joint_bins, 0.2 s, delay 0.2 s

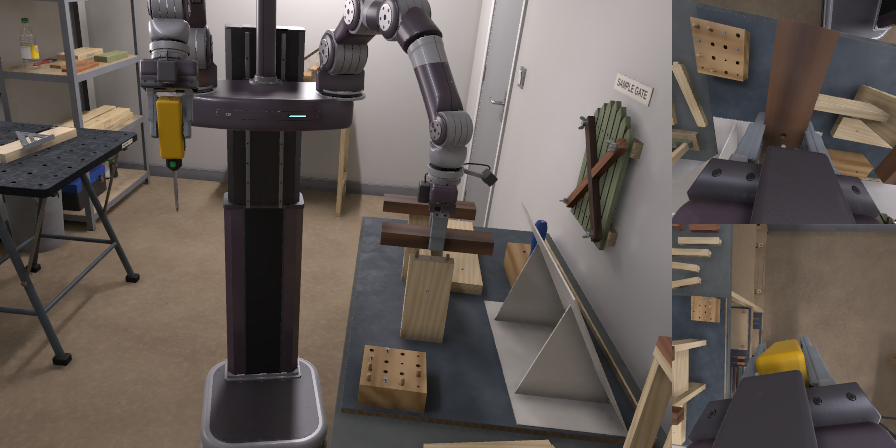R joints 0 19 -1 119 1 20 0, 494 -186 1290, 38 0 -92, -1 -100 -1, 46. L joints 16 49 27 61 0 43 -120, 537 321 1091, 0 0 -100, -97 26 0, 50. Torso joints 961. Base. Camera 1531 -53 1572, -90 15 -41, 14 99 6

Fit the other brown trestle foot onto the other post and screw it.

128 128 128 128 128 128 128 98 129 131 128 126 130 127 128 107 128 128 128 128
